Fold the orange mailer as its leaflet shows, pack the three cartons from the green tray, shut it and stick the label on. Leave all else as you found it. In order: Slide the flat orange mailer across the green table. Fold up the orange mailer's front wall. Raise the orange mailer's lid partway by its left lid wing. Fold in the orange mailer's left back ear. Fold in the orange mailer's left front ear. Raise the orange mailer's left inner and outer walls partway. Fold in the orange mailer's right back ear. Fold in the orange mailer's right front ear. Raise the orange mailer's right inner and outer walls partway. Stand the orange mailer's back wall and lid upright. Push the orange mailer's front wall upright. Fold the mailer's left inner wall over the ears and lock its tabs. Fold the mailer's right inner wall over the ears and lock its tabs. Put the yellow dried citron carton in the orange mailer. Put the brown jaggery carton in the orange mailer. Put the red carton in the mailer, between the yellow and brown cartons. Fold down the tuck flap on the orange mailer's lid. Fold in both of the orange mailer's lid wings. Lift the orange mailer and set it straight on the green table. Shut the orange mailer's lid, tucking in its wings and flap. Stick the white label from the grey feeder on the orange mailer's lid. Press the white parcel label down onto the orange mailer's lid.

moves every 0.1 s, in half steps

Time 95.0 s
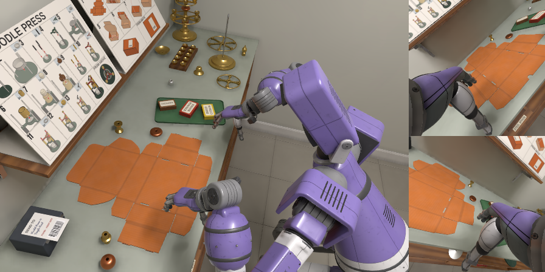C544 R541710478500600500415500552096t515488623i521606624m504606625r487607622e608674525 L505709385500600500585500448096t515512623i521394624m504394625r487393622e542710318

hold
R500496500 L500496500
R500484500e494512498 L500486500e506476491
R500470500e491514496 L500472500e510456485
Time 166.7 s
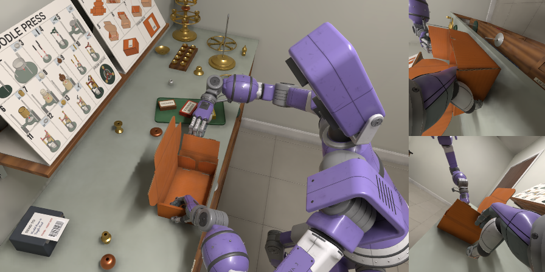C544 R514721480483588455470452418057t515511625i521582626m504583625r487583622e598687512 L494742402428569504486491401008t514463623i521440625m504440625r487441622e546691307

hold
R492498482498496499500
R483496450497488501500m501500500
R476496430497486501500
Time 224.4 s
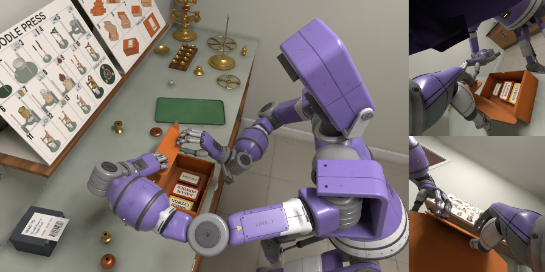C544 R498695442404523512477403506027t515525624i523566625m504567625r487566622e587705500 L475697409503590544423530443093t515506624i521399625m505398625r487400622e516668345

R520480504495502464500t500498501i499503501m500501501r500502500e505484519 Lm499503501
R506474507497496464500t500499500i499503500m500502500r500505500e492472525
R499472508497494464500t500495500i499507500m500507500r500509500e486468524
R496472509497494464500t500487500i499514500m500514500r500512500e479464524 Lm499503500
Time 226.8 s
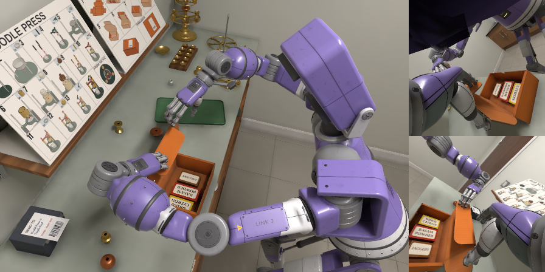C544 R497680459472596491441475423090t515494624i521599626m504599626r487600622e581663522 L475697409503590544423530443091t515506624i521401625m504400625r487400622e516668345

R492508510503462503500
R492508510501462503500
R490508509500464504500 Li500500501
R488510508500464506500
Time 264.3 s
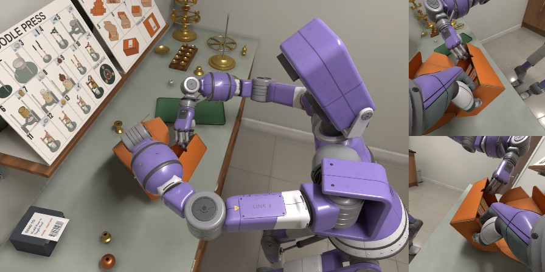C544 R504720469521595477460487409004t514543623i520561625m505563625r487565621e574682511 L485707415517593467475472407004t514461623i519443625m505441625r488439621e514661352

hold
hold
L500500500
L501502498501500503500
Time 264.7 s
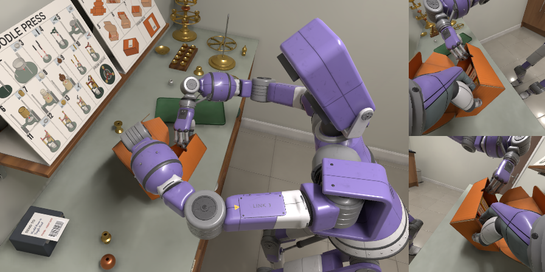C544 R504720468521595477460487409004t514543623i520561625m505563625r487565621e573681510 L485707415517593467475471408004t514461623i519443625m505441625r487439621e514660353

R510502496505502509500 L515508491506500511500
R520506487511502520500e541498527 L529516482511498520500
R528508483517500526500 L538522476516498526500
R533512481520500530500 L541528473518500529500
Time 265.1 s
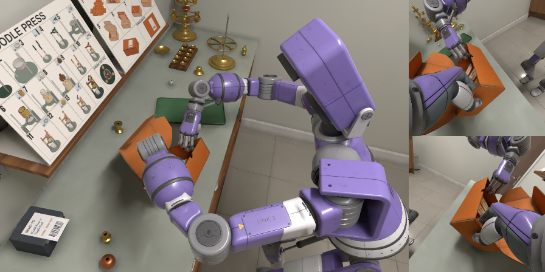C544 R508722466506599487462490408004t514543623i520561625m505563625r487564621e581681515 L491711411502597476479477405004t514461623i519443625m505441625r487439621e516664339

R531516482520500532500 L541532473520500532500
R528518483518500531500 L540536475520498532500
R530520484518500531500 L538540476520498532500
R528522483518500529500 L532542479518500529500
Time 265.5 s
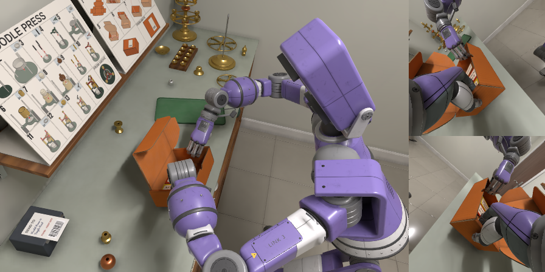C544 R514727463482598501464494407004t515543623i520561625m505563625r487564621e592681520 L498720406478597490484486402004t514461623i519443625m505440625r487439621e525669321

R526524484518500529500 L529544482517500528500e544514440
R522522487517500528500 L526542484517500528500
R519522490514500525500 L522538487516500526500
R516520492513500522500 L517534490513500520500
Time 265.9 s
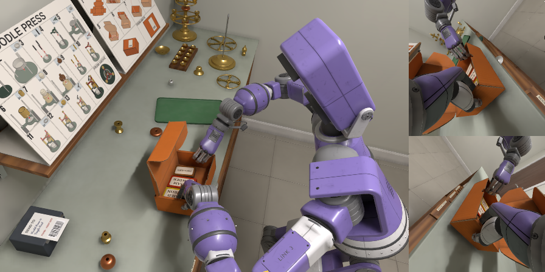C544 R518732460463592512465498406004t515543623i520561625m505563625r487564621e600682522 L503728404459591502485495401004t514461623i519443625m505441625r487439621e535673309

R512518492512500518500 L512530492510500517500
R509514495509500515500 L511524494509500515500
R506510496504500510500t505527486m499492497 L508516497507498509500
R503508497502500505500t504521491i500488496m500494498r501496499 L504512500504500506500t504478490i501515494m500506498r500504498
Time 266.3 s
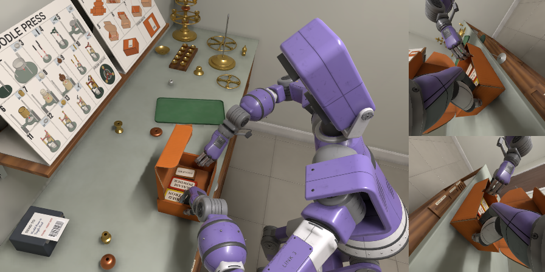C544 R519734459454587517465500406004t515542623i520561625m504563625r487564621e604684521 L504733403451587507485500401004t514461623i519443625m505441625r487439621e540677305

R500504500501500503500t501507497i500496498m500498499r500499500 Lt501492497i501505498m500502499r500502499
R500502500t500499500i500501500m501500500r500501500 L500502500t500501500i500499500m500499500r500499500
Ri500501500m501501500r500502500 Li499498500m500498500r500498500
Rt500499500i500502500m500502500r500502500 Lt500501500i499498500m500498500r500497500
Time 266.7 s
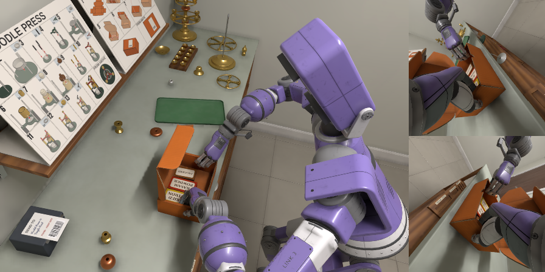C544 R519735459454587517465500406008t515540624i520563625m505564625r487566621e605685521 L505734403451587508485500401009t514464624i519441625m504439625r487438621e541677305

Rt500499500i500502500m500503500r500503500 Lt500501500i499498500m500497500r500497500
Rt500493500i500506500m500506500r500506500 Lt500507500i500495500m500495500r500494500
Rt500483500i500511501m500511500r500511500 Lt501513500i501489500m500489500r500490501
Rm500508500r500507500 Lt501512500i502490500
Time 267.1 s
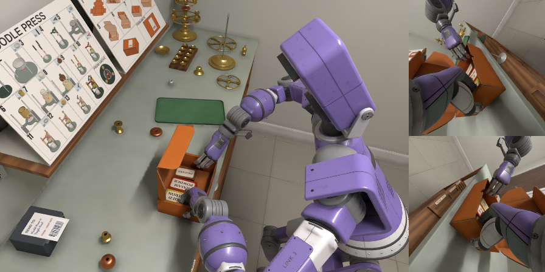C544 R519735459454587517465500406029t515528624i520572625m505573625r487575621e605685521 L505734403451587507485500401027t515473624i519432625m504430625r487429622e541677305

Ri501504500m499503500r500502500 Lm500495500r500496500
Ri501499500m499498500r500498500
Rr500497500 Li501499500r500501500
Rm500498500
hold
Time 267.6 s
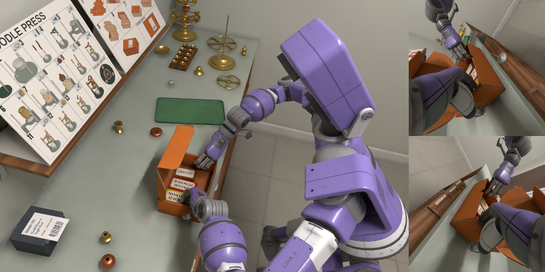C544 R519735459454587517465500406035t514522624i521572625m504572625r487573621e605685521 L505734403451587507485500401035t515478624i521428625m504428625r487428622e541677305

hold
hold
R500492500t501496500i500503500m500503500r500503500 L500492500t500504500i500496500m500497500r500496500
R500454500t501493500i500506500m500506500r500506500 L499456497t500506500i500494500m500495500r500494500
R500416504499502497500t500497500i500502500m500503500r500502500 L498416495501498496500t500504500i500497500m500497500r500497500
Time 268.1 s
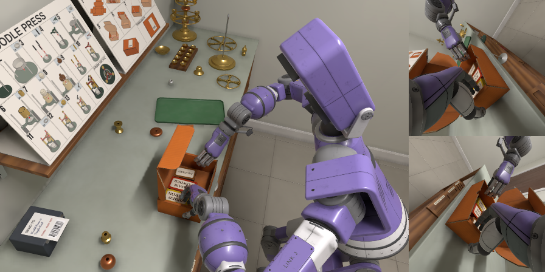C544 R519728460454587517465500406043t515518624i521576625m504576625r487577621e604683522 L504727402451587507485500401043t515482624i521424625m504424625r487423622e541676305

R507410516489508491500t500494500i500506500m500506500r500506500 L498410484505492487500t500507500i500494500m500494500r500494500
R510424528478516485500t500490500i500510500m500510500r500510500 L499426471512484477500t500511500i500490500m500489500r500489500
R513440533475518481500t500485500i500515500m500514500r500515500 L497440464514482471500t500514500i500486500m500486500r500486500
R514452536473518481500 L496450462515482469500
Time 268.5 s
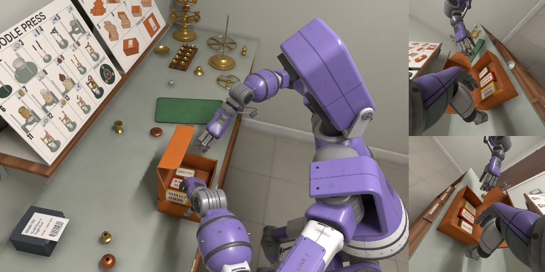C544 R522713465466594508454491412068t515505624i521589626m504589625r487590622e607673526 L504712396466593510497510401069t515495624i521411625m504411625r487410622e543666299

R511454537473520481500 L492454462515480469500
R507448537473520481500 L486448464515480469500
R490438535472518484500 L474438472516482472500
R473426534472518489500 L460426482518484477500
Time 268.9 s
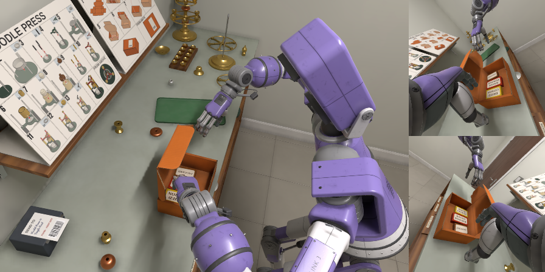C544 R522700473478597492440480422075t515502624i521592626m504591625r487592621e612666528 L501699389485597518515521403074t515497624i521409625m504409625r487408622e548660294

R458420530474514494500e478494500 L448422494520486482500
R442422522475512497500e457504495 L440422510519488486500
R424448502486506498500e422518486 L434448536513494490500
R409476480494500498500 L430474560e430508562
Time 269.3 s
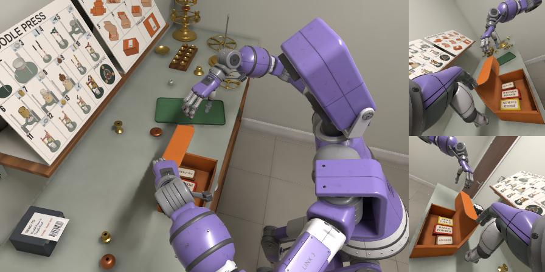C544 R508686475480596479435471430075t515502624i521592626m504591625r487592621e601667527 L488685395493595529523530407074t515497624i521409625m504409625r487408622e541660299

R401494468499498497500 L429494575499502497500
R408502465503496499500 L435500575496504499500
R443504475 L463504550
R482502491502500501500 L489502517
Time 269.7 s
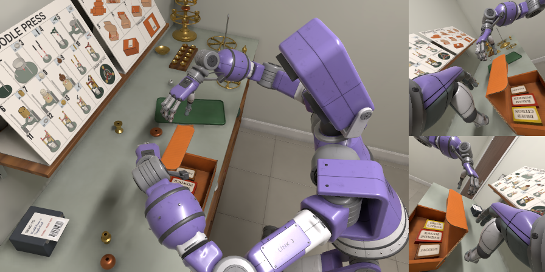C544 R492686469482596479436473428075t515502624i521592625m504591625r487592621e581671519 L477685407495596527522528406074t515497624i521408625m504409625r487408622e527661314

hold
hold
hold
hold
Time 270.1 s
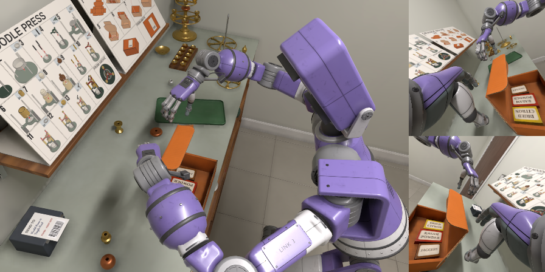C544 R493686469482596479436472429075t515502624i521592625m504591625r487592621e581671519 L477685407494596527522528407074t515497624i521408625m504409625r487408622e527661314

R499500502
R499500502 L498500499
L498502499
hold
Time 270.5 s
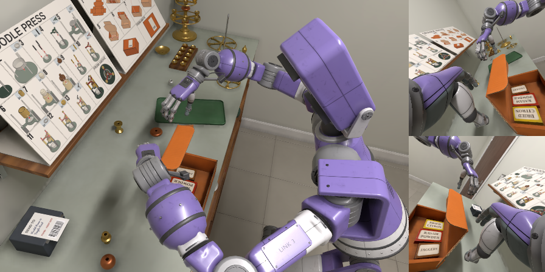C544 R493686469482596479436472429075t515502624i521592625m504591625r487592621e581671519 L477685407494596528522528407074t515497624i521408625m504409625r487408622e527661314

L500500500
hold
R501512498 L503512503
R501532492 L504532510
R502548486 L507546514500502500500
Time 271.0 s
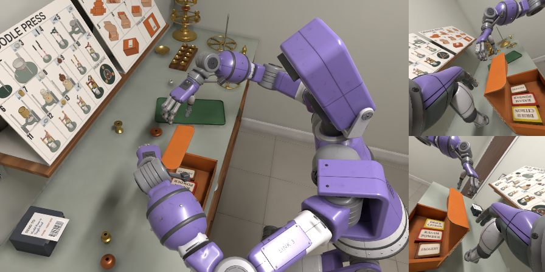C544 R493689468482596479436472429075t515502624i521592625m504591625r487592621e582672519 L477688408494596528522528407074t515497624i521408625m504409625r487408622e528663315

R502552484 L508552516
R505540483500508500500 L513540516500494500500
R510518480500520500500 L518518514499480502500
R513502479500528500500 L522502511501472503500e509484482
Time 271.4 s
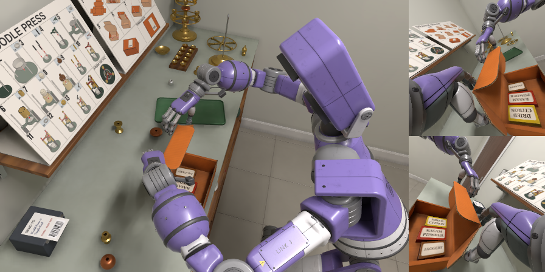C544 R494697464481596481431473433075t515502624i521592625m504591625r487592621e584676519 L480697411492596527528528408074t515498624i521409625m504409625r487408622e529666314

R515500478499530502500 L523498512502470501500
R523506470495522507500 L533504513507476503500
R537512461487512516500 L553512517520488508500t502500501
R548518461482498523500t501501501 L563518510528502511500
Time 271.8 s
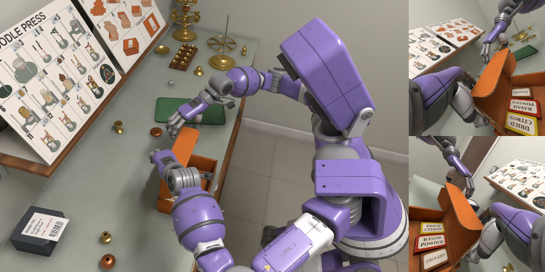C544 R499698458471594480422465447076t514501624i521592625m504591625r487592621e591677521 L487697414484593532541536416076t513499624i521408625m504409625r487408622e532666309

R554522472481486525500t502502501e572502518 L560522496528512511500
R549524485483482521500 L549526490524518510500
R540524492485482516500t503503501 L539526488521520506500t504497500
R533524494486482514500t504503500 L532524489517520505500
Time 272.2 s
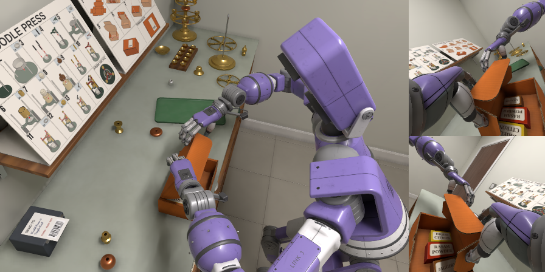C544 R509702453461585465436447444075t513501624i521592625m504591625r487592621e605676525 L499702414482585550528553420076t513500624i521408625m504409625r487408622e541668301

R525524497489484511500 L523524490514516503500t505497500
R518522499493486508500t504502500 L516522493510512502500t505498501e514518493
R516520498493486506500 L514520497510514502500t504498501e516534498
R517518496493486506500 L514518497510516502500
